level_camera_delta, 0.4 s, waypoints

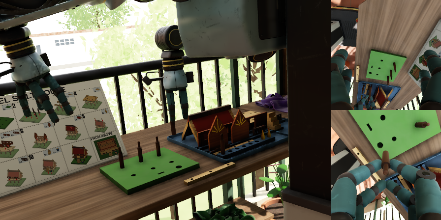R 14 231 902, 1 100 0, -3 0 100, 8, tips 19 -12 131, 19 12 131, -19 6 129, -19 -6 129. L -289 141 717, 14 98 16, -73 0 68, 112, tips 19 66 131, 19 -66 131, -19 -66 131, -19 66 131. Base. Camera 398, -2 23 97, 99 11 0

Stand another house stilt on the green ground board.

R385567459500499501492t500512494i500480490m500488493r500512493 L500500500500500500499i500500500m500500500r500501500 B500500500
